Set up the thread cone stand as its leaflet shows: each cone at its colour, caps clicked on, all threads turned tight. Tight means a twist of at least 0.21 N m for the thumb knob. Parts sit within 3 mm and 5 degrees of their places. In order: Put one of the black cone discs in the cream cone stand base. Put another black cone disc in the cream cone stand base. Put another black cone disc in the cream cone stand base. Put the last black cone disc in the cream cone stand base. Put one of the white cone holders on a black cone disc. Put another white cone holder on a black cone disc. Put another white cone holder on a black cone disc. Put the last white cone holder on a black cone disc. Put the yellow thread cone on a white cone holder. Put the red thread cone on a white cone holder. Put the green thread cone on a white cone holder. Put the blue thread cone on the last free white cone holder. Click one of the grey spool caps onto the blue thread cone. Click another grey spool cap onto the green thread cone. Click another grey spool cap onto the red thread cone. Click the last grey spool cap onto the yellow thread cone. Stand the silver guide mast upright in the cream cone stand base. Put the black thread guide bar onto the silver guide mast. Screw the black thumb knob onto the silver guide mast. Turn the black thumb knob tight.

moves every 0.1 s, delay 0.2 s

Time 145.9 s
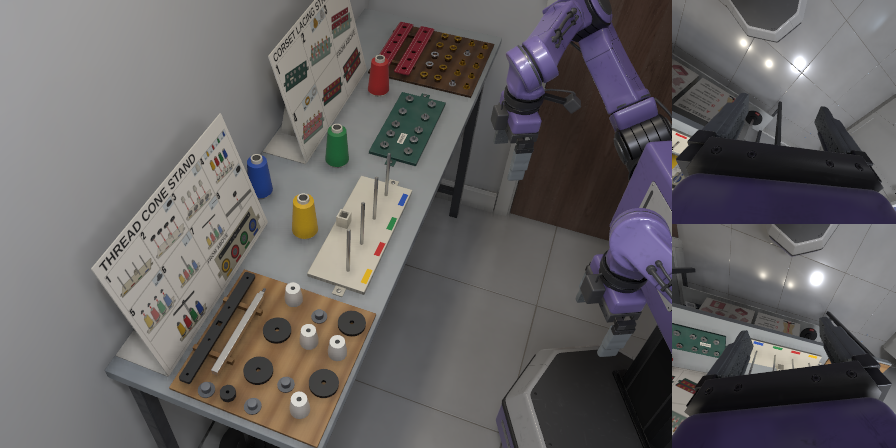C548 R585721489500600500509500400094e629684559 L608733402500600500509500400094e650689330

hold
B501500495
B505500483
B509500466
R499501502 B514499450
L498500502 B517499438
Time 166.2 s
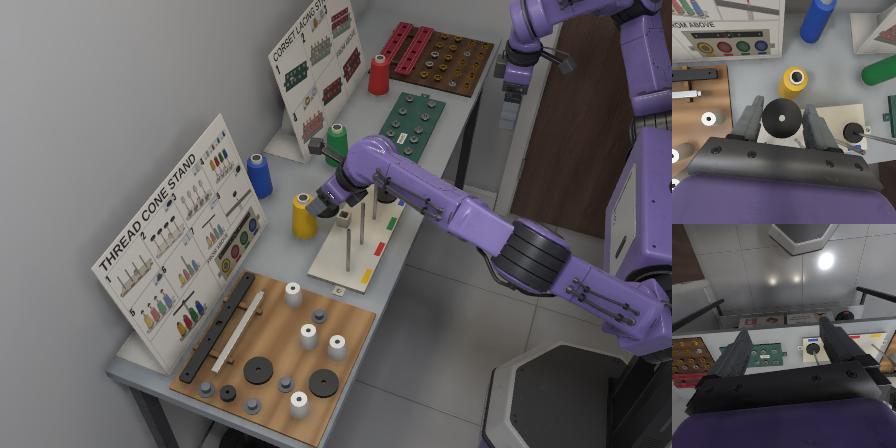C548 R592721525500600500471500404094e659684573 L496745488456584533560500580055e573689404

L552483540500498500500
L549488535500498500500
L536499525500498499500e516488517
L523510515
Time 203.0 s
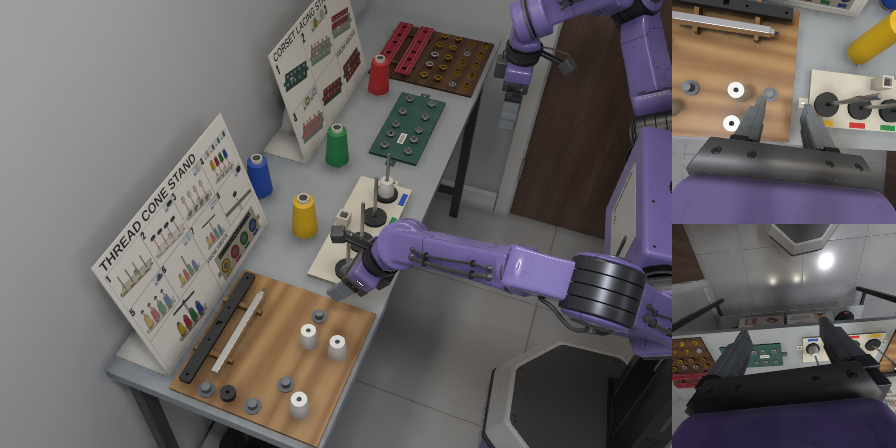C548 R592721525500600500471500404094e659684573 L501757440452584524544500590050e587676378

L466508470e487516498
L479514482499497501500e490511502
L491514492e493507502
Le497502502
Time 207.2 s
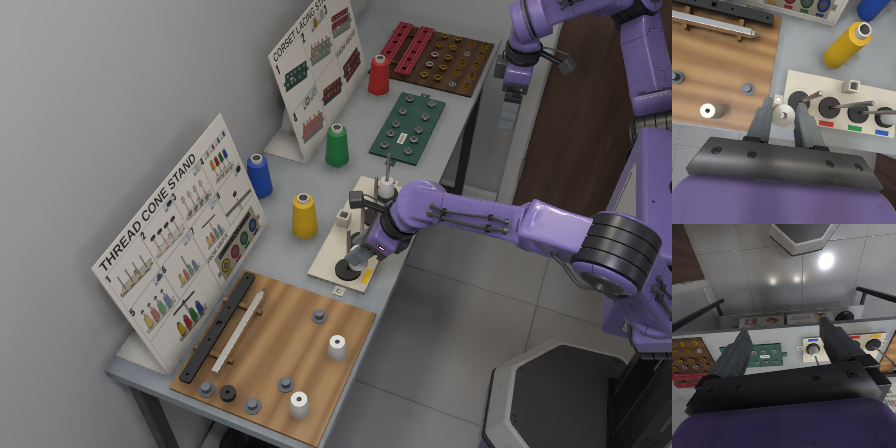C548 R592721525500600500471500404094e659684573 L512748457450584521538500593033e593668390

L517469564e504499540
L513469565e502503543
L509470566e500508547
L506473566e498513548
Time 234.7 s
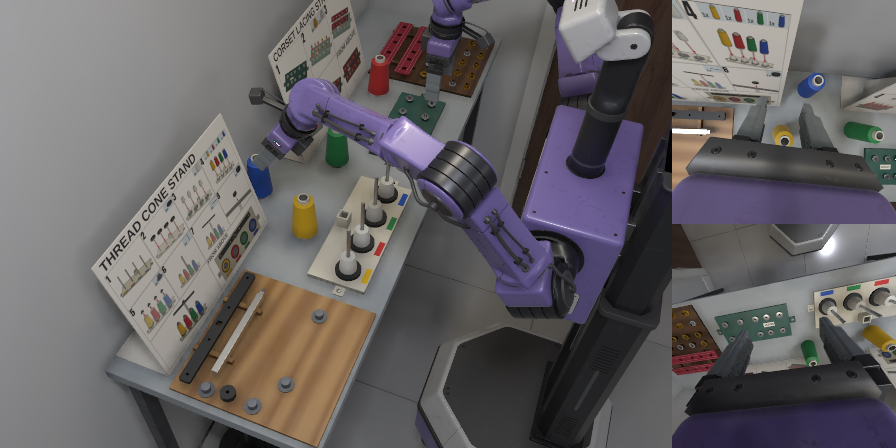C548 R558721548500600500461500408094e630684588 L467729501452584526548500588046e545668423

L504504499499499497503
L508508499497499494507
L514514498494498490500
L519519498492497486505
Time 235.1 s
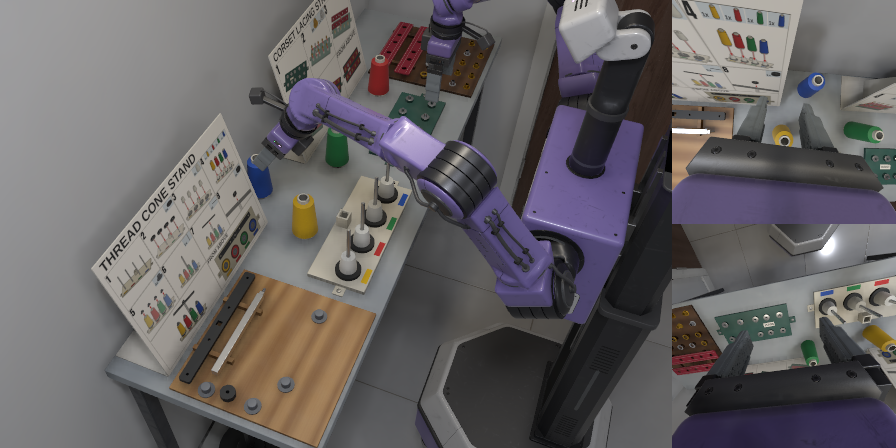C548 R558721548500600500461500408094e630684588 L467729501452584526548500588048e545668423

L523523496491497483500
L526526496490496480506
L527527495490496479500
L527527496490496479504
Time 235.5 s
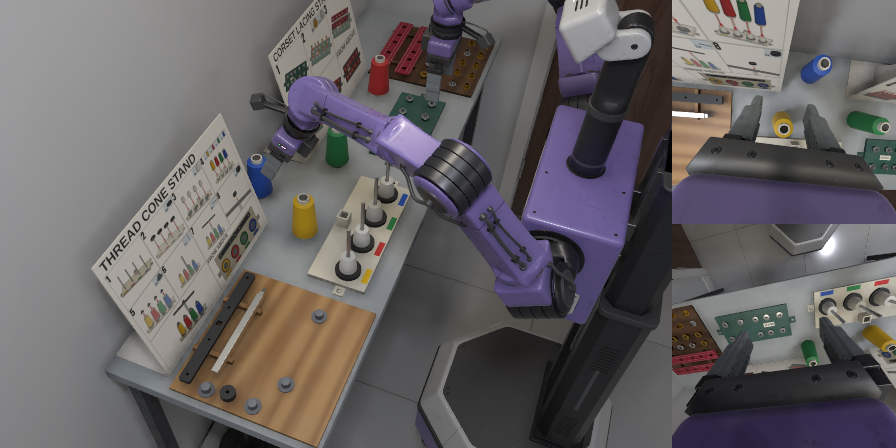C548 R558721548500600500461500408094e630684588 L472735501464591518545500589058e544670425

L523526497491496480500
L519524498492496481500
L512521498494497485500
L507518498495498489500
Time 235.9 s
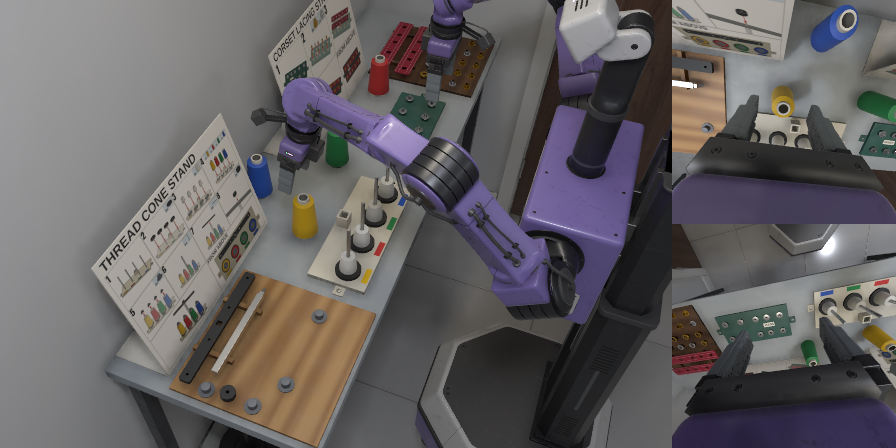C548 R558721548500600500461500408094e630684588 L480742499483598508542500591068e540674431

L503512499
L502506499499499497503
hold
L501500499500500500500
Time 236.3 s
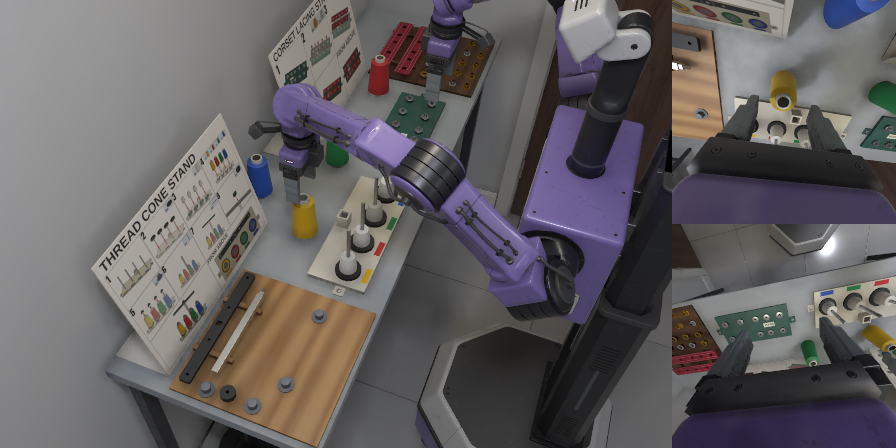C548 R558721548500600500461500408094e630684588 L484749499499600500539500592068e537678435

L500500500
hold
hold
hold
L500507499
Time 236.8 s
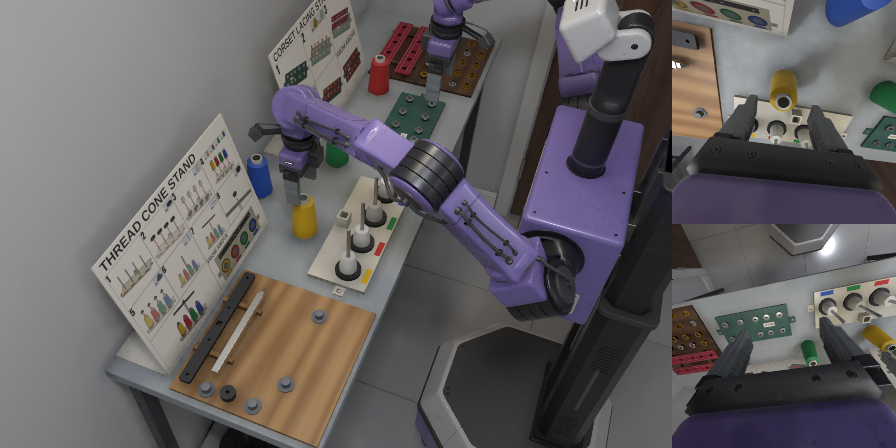C548 R558721548500600500461500408094e630684588 L484750499500600500538500592071e536678435

L501514499e499501502
L501524499
L500530499
L500532499
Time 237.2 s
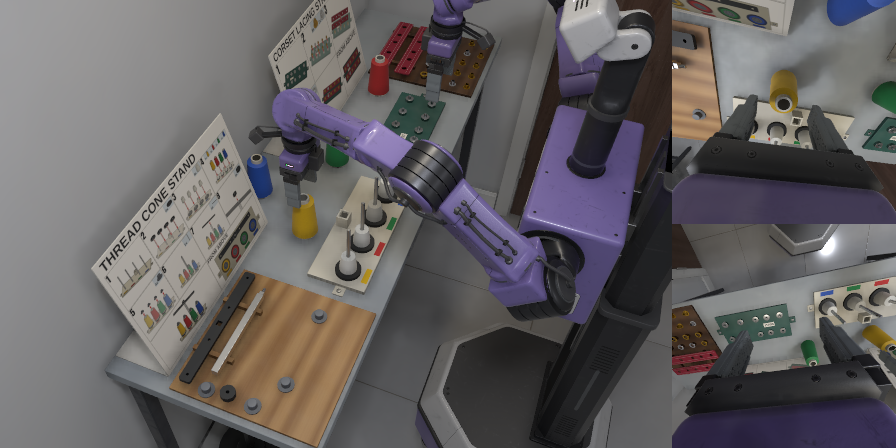C548 R558721548500600500461500408094e630684588 L484753498500600500538500592071e536679435

L500529500
L500523500
L501518500
L501511500
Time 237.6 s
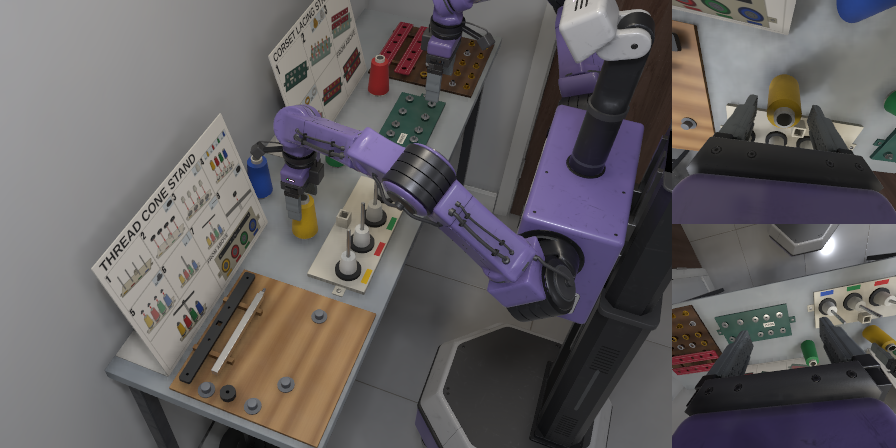C548 R558721548500600500461500408094e630684588 L484761498500600500538500592071e534681436

hold
L500502500
hold
L500500500500500500470
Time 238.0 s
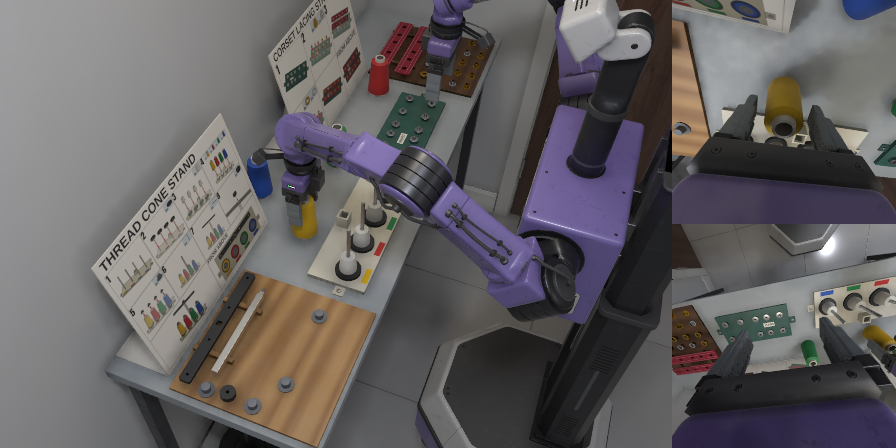C548 R558721548500600500461500408094e630684588 L484766498500600500538500592071e533682436

hold
hold
hold
hold
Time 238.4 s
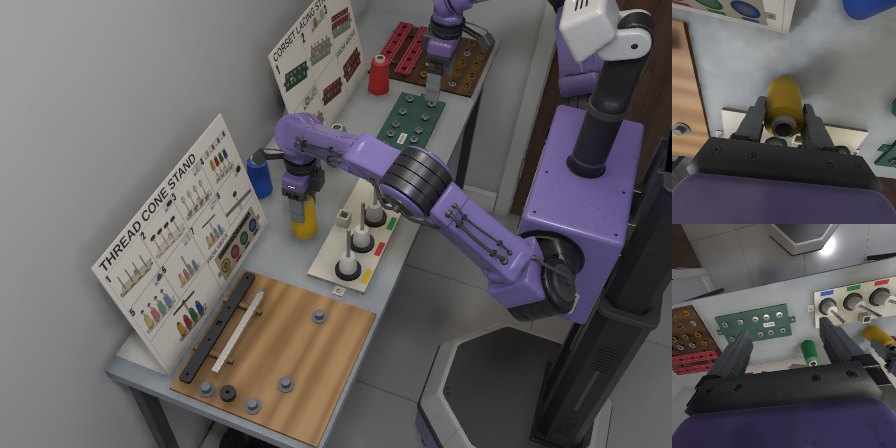C548 R558721548500600500461500408094e630684588 L484766498500600500538500592049e533683436

hold
L500490499500500500504
L501480498
L504464494
L509453489e517478487
L516446480e523472478
L522445472e528469470
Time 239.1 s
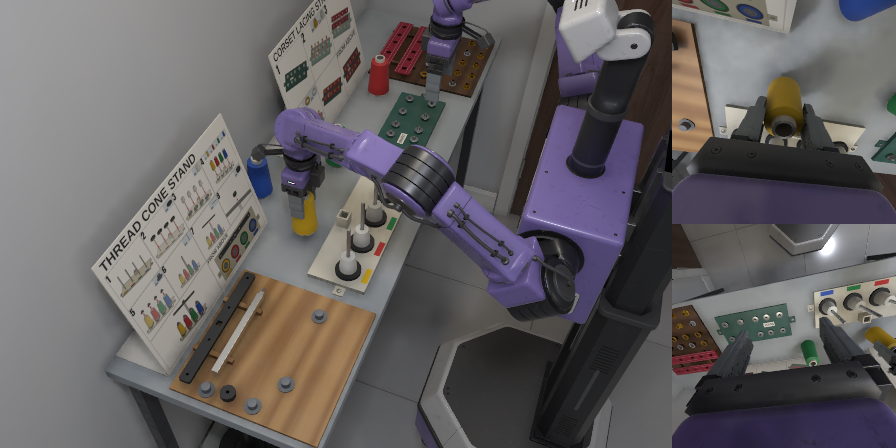C548 R558721548500600500461500408094e630684588 L485763498500600500538500592049e534681435

L528448464e531469462
L533452459
L535456455
L536457455e532481450
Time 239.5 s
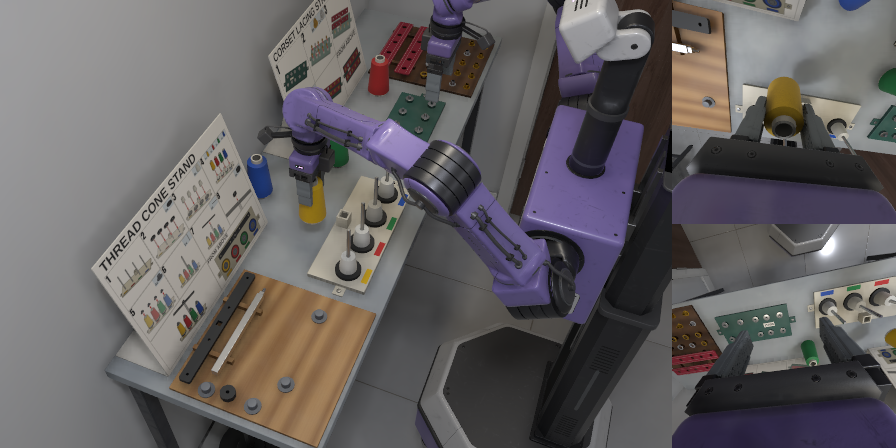C548 R558721548500600500461500408094e630684588 L491744490499600500538500592049e542671426

L534461457e525490447
L531466461e516499448
L523483470e504507457
L515499480e495511468
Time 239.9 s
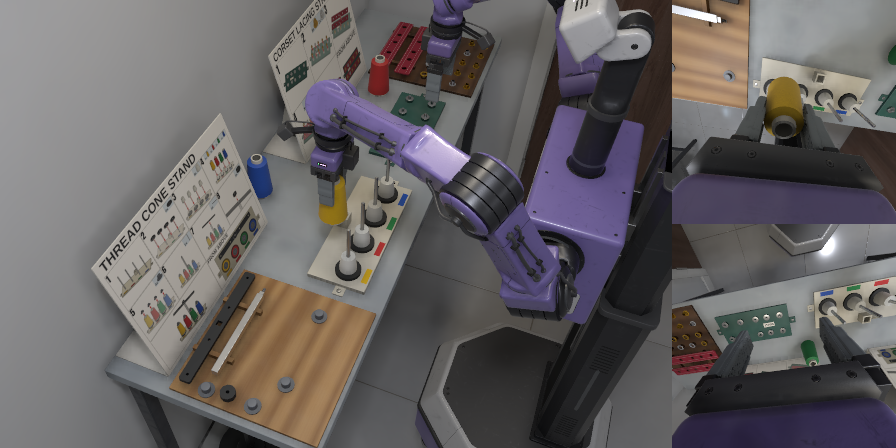C548 R558721548500600500461500408094e630684588 L502730476499600501538500592049e553664409

L508507490e492510482
Le495506492
hold
L501501500
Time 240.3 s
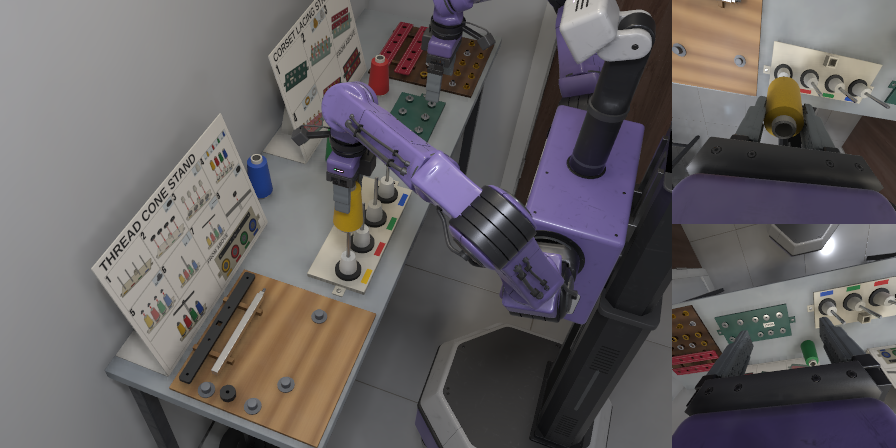C548 R558721548500600500461500408094e630684588 L508727468500600500538500592049e553667397

hold
hold
hold
hold
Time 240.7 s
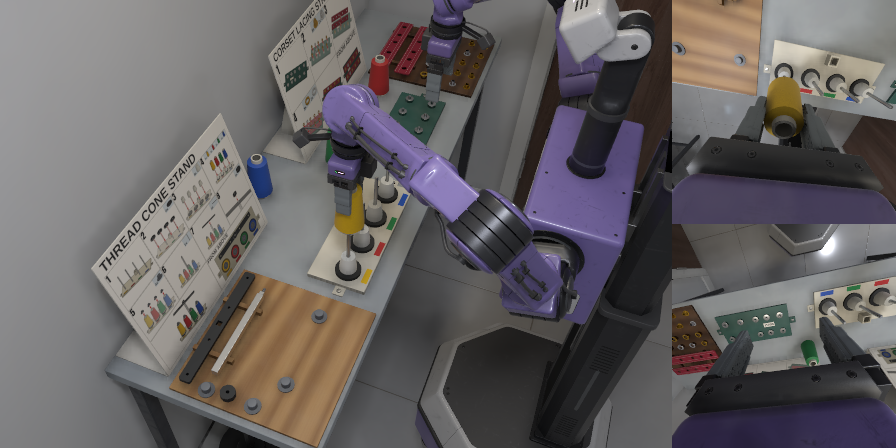C548 R558721548500600500461500408094e630684588 L508727468500600500538500592049e553667397

L500506500e493505496
L499515500e486510493
L499527500e477518489
L499537500e476520490
L500547500
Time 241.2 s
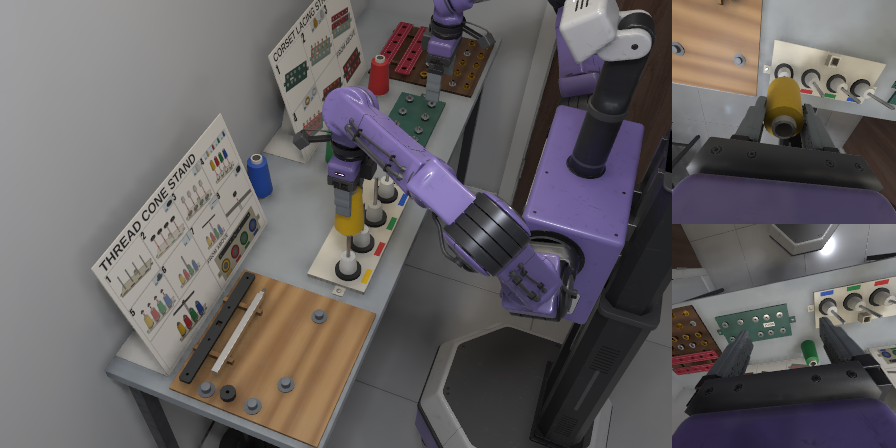C548 R558721548500600500461500408094e630684588 L508728468500600500539500592049e551668396

L500553500
L500551500
L500546500
L501536500
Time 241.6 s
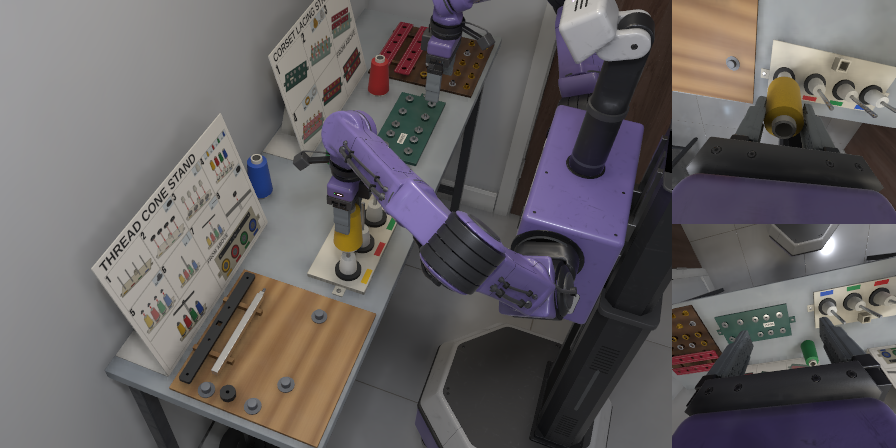C548 R558721548500600500461500408094e630684588 L508743468500600500538500592049e543675393

L501528500
L501521500
L501517500
L500511500
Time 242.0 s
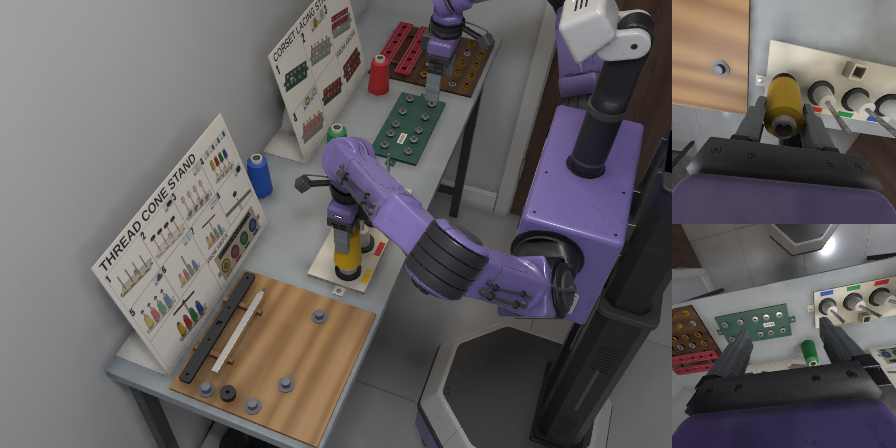C548 R558721548500600500461500408094e630684588 L508756468500600500538500592049e539678394

L500506500
hold
hold
hold
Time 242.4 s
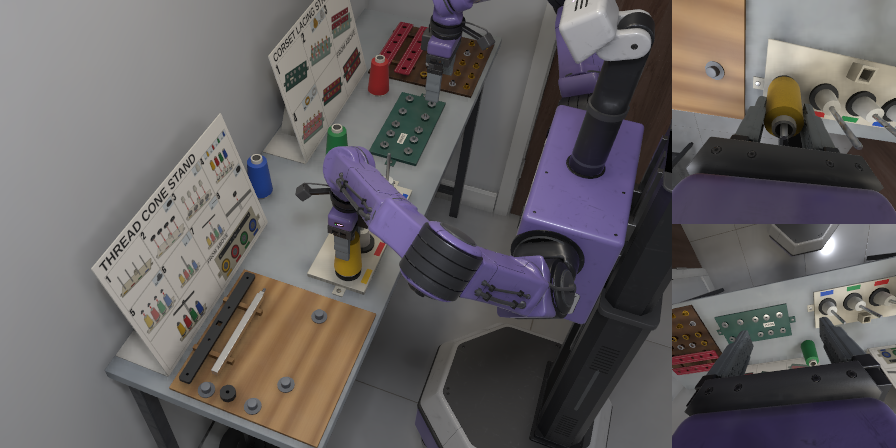C548 R558721548500600500461500408094e630684588 L508761468500600500539500592049e538679394

L500500500500500500516
hold
hold
hold
hold
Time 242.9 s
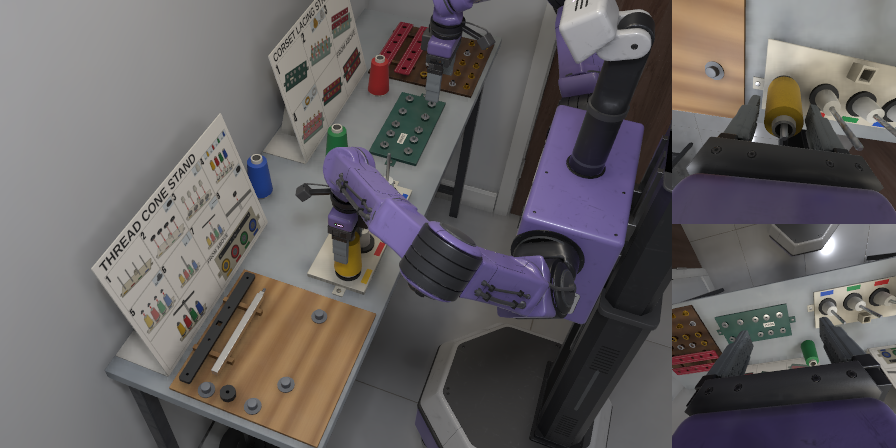C548 R558721548500600500461500408094e630684588 L508761468500600500538500592065e538679394

hold
R497503509500498500500 L500490499500498501500
R494506520500496500496 L499478498500496501500
R488511535500494500500 L497462494501493502500
R485514547500492500493 L494450489501490503500
R481518557500490500500 L490443479501488504500e519496475
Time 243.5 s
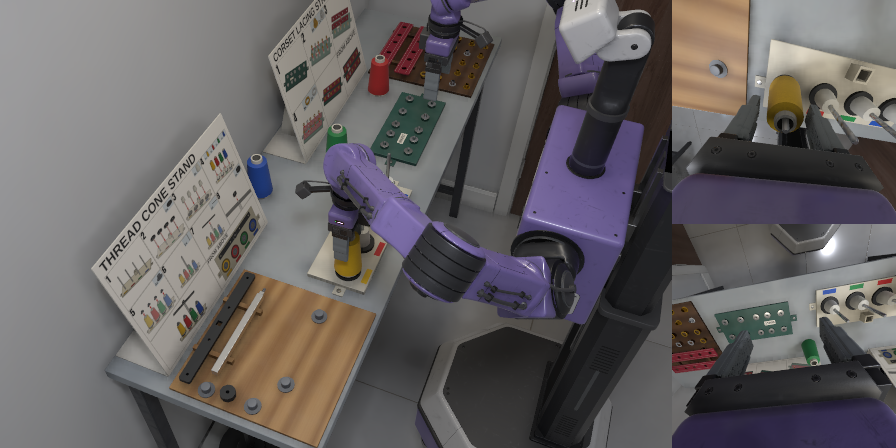C548 R557722552500600500463500407090e630685589 L508757468499600500536500593065e539679394

R479519563500488500496e494526515 L486441469501487504500e514507468
R478521566500488500500e492527514 L482443460501487504500e509517463
R477521567501488500497e490525512 L479446455501486504500e506521465
R477521567501488500500 L478448452500486504500e504522469
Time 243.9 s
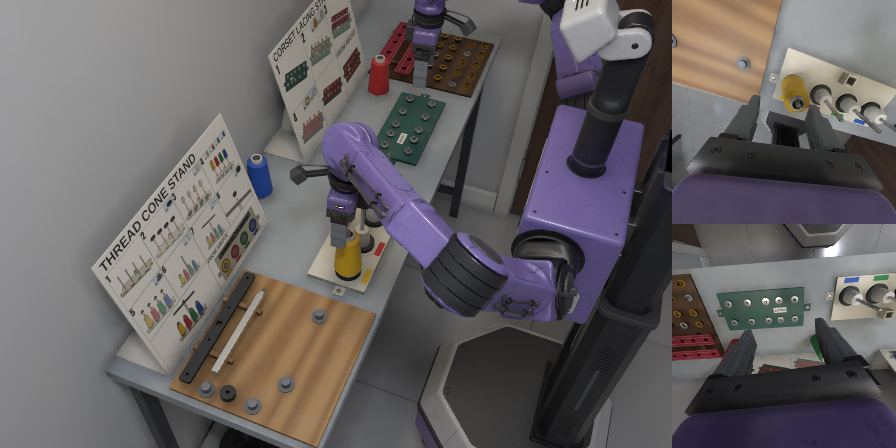C548 R551727570500600499474499403083e629691593 L504739461495600501524500597065e544677387

R478521568501487500497 L478448450500486505500e503520475
R478521568501487501500 L479448450499486505500e503517480
R478521568501487501497 L479449450499486504500e503512486
R477521568501488501500 L479452452499486504500e502507491
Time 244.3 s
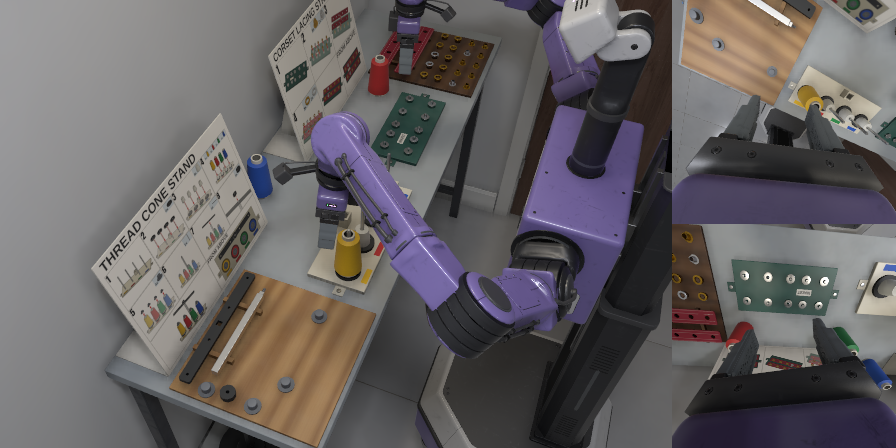C548 R543734591501600499488499401077e625699597 L497722446489599502509499600065e546684376

R477521567501488500497 L481458456499487504500e505501495
R479522563501488500500 L485477467499489503500e504502494
R481522557501489501500 L491496478499492502500e501507493
R487524541501491501500 L495506488499495501500e498508494
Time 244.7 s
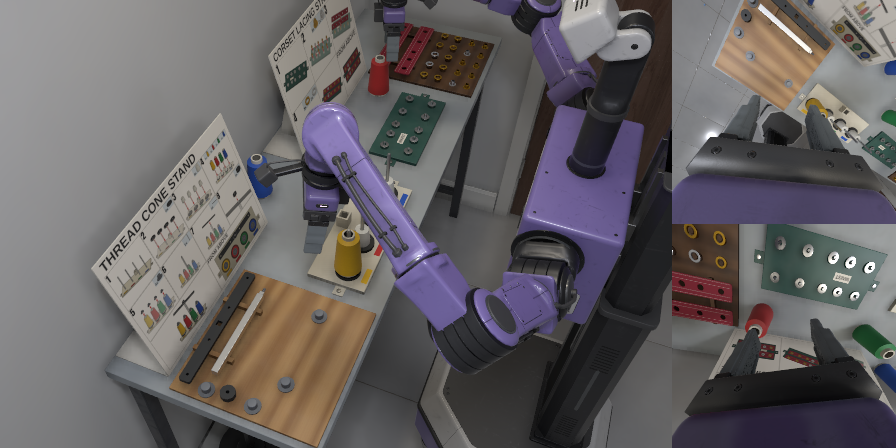C548 R536741613501600499502499400071e617704597 L491707431484599500494499600065e547688371

R491524525501493501500 L497505495499497501500
R496518511 L499502498
hold
hold
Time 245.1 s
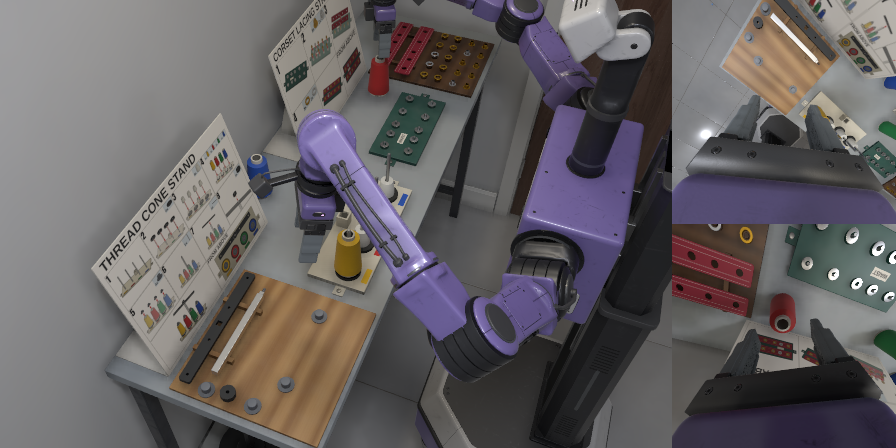C548 R532748626501600499512499401071e609708596 L489708426483599498488500599065e547690369

hold
hold
hold
hold
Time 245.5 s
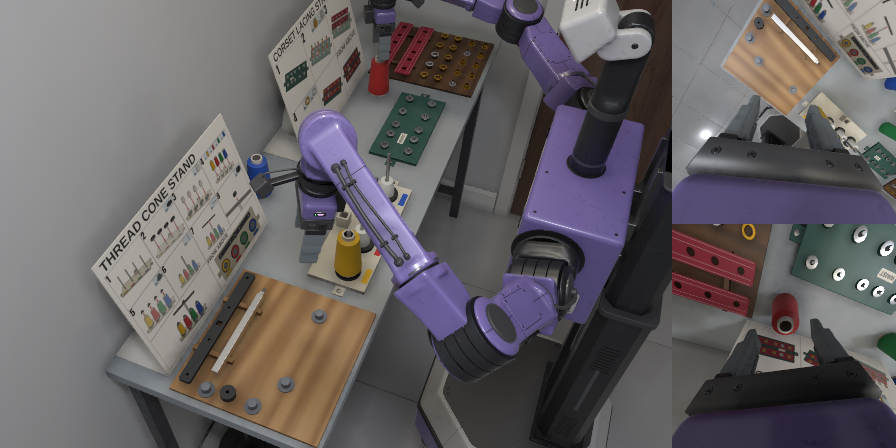C548 R532750626500600500513500401071e609709596 L489708426483598498488500599065e547690369

R499506499
R499514498
R499524498
R500531499
R500532499
